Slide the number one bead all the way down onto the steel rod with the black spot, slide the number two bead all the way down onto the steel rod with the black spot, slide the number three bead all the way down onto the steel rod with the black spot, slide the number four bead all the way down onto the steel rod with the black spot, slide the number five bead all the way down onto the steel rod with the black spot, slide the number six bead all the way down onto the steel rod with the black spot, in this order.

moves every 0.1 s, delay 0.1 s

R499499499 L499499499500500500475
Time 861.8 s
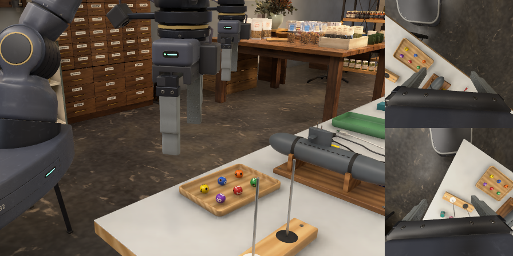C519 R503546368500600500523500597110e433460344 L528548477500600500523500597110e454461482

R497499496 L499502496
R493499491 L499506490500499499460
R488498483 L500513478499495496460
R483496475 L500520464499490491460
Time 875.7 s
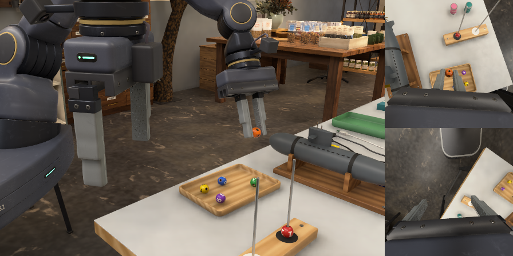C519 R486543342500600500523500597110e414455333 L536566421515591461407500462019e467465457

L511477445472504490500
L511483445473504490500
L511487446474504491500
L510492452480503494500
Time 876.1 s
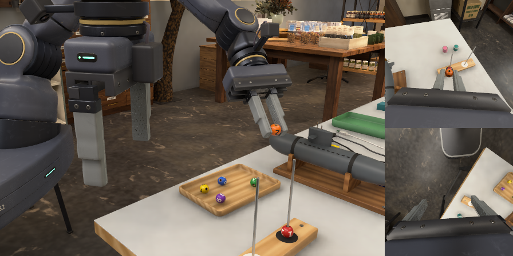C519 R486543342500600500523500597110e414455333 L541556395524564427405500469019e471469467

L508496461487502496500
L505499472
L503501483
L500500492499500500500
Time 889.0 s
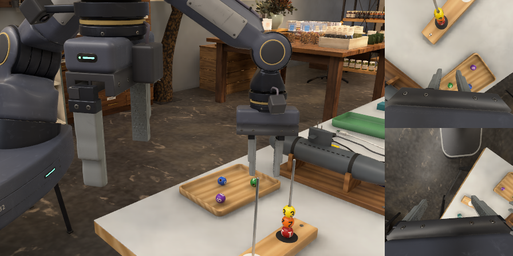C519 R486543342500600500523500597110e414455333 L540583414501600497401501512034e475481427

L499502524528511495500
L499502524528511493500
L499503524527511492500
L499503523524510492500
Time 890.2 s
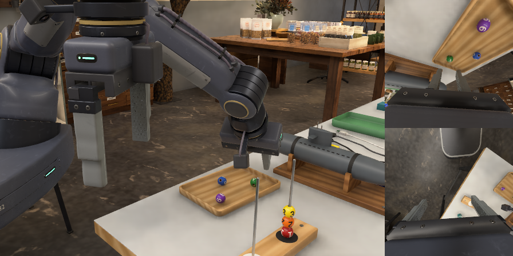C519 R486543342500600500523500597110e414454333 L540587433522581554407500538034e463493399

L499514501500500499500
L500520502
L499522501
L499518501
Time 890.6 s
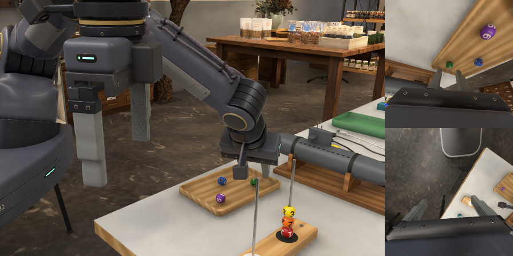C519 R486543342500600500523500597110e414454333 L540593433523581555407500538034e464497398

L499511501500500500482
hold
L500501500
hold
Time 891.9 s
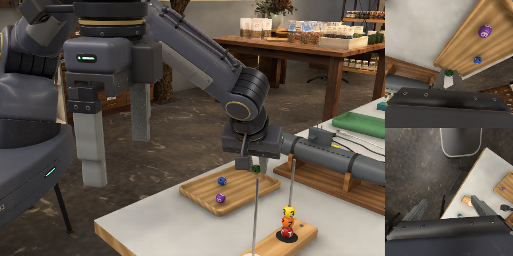C519 R486543342500600500523500597110e414454333 L540587431520585549407501536019e464491401

L501470484472492509500
L501472481471492509500
L501473478471492508500
L501475476471492507500
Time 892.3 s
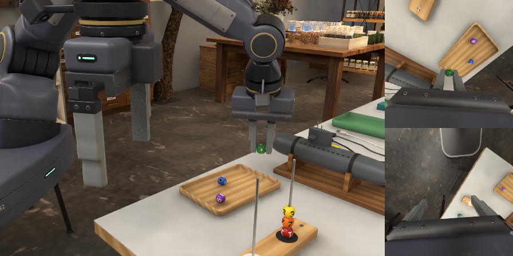C519 R486543342500600500523500597110e414454333 L540574424505599516403501526019e469478421

L501477473471491506500
L501479472471492505500
L502481470470492504500
L502482469470492503500
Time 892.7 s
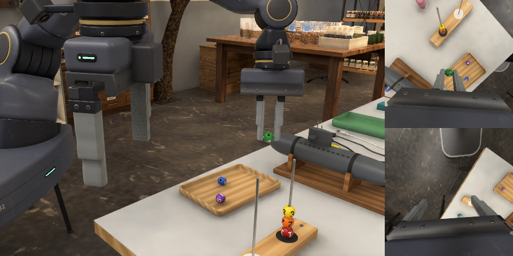C519 R486543342500600500523500597110e414454333 L541565413497597476401501514019e473473437

L502485468470492502500
L502487466470492502500
L503489466470492501500
L503491464471492500500
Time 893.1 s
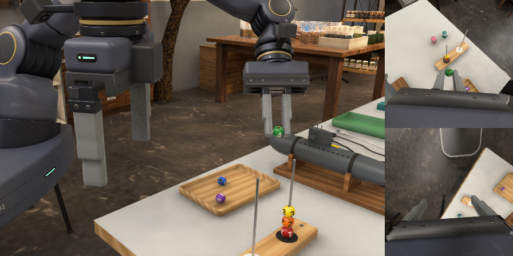C519 R486543342500600500523500597110e414454333 L543558400499578438400501503019e476474449

L502494464476493499500e511512511
L502497466483495499500
L501500472490497500500
L501501483
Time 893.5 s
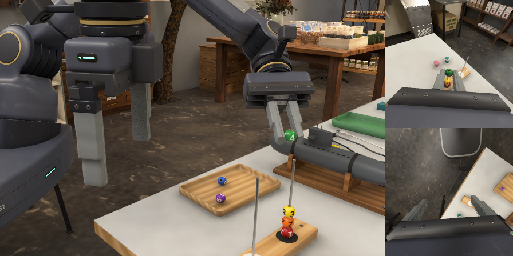C519 R486543342500600500523500597110e414455333 L544555385506553415400501493019e480478454

L500500492499499500500
hold
hold
hold
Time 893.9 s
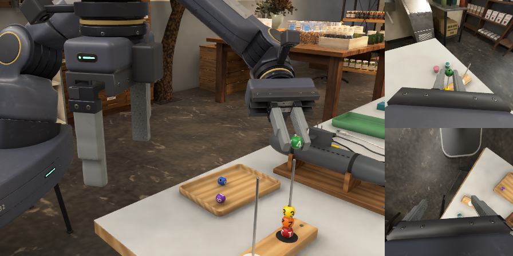C519 R486543342500600500523500597110e414455333 L545555380507550414400500491019e481479453

L498503500501500500500
L498506500502500501500
L499510499502500501500
L499511499502500501500
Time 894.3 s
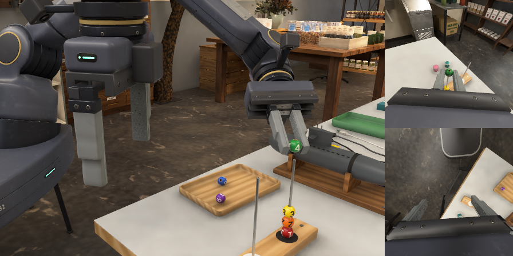C519 R486543342500600500523500597110e414455333 L544557380507551414400499491019e481480452

L499511500
L499509501
L499512501
L499516500
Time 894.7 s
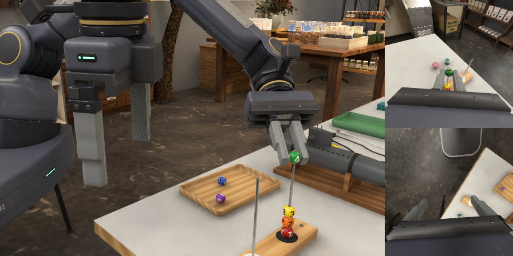C519 R486543342500600500523500597110e414455333 L545562380507552415400499491019e483482451

L499523500
L499529501
L499531501
L499527501500500500515
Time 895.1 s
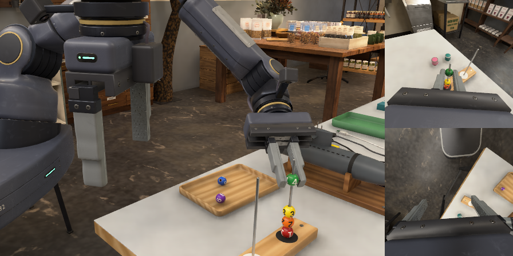C519 R486543342500600500523500597110e414455333 L544573380507552415400499492019e486487451

L499520500
L499512500
L499505500
hold
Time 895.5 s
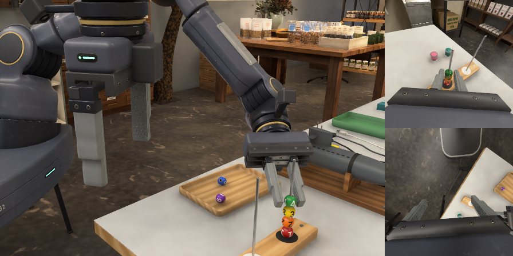C519 R486543342500600500523500597110e414455333 L544580380506552415400499492032e490493451

hold
hold
L499499501
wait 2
L499498507
L498497515501501500500
L494496529505503500500
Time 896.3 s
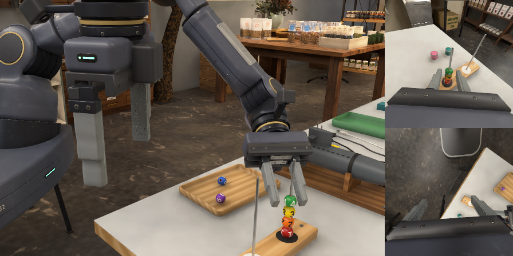C519 R486543342500600500523500597110e414455333 L544580382506553415400499492034e490493452

L490495539509507500500e492485502
L486497543516512500500e490483494
L483501542522516499500
L481503541525518498500
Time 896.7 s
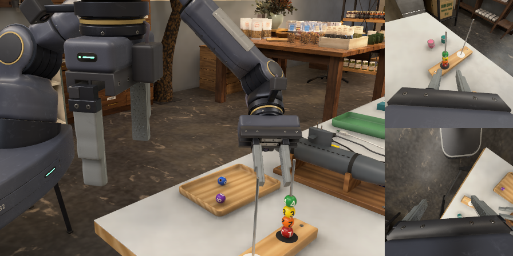C519 R486543342500600500523500597110e414454333 L540579397497566425400499504034e487487453

L480505539524518496500
L479506539525519494500
L479508538524518493500
L480508538524518492500
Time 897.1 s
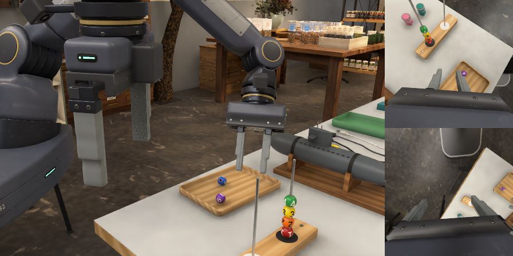C519 R486543342500600500523500597110e414454333 L532581414486588454404500529034e481480447

L480509537522517491500
L481509534519515491500
L483510530515512492500
L488508521509508495500
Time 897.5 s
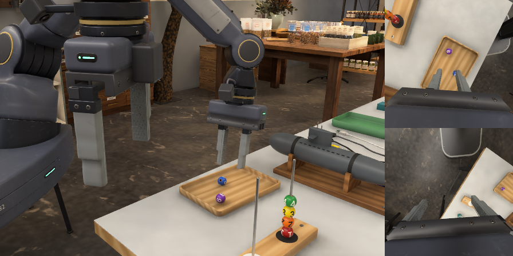C519 R486543342500600500523500597110e414454333 L524586428491598484413500550034e474474441

L492506513
L496503506
L498501503501500500500
hold
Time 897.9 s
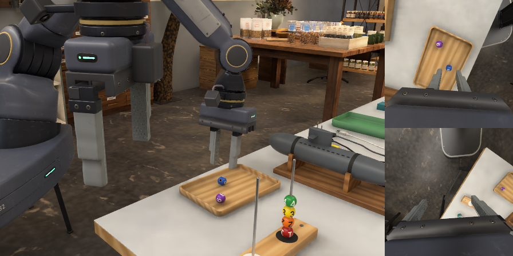C519 R486543342500600500523500597110e414454333 L522588433493599490416500554034e472472440

hold
L499507500
L499514500500500499500
L499521500
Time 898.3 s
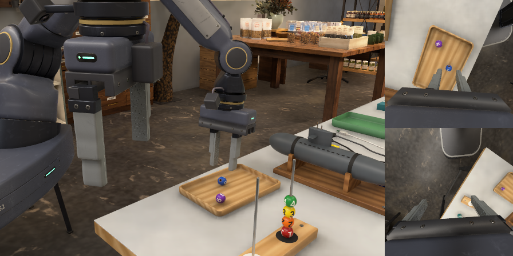C519 R486543342500600500523500597110e414454333 L522590433493599491416499554034e473472439

L499522499
L499517500
L499511500500500499482
hold
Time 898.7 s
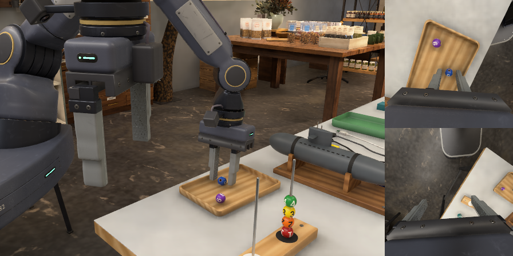C519 R486543342500600500523500597110e414454333 L522598433494599491416500554034e477477439

hold
hold
hold
hold
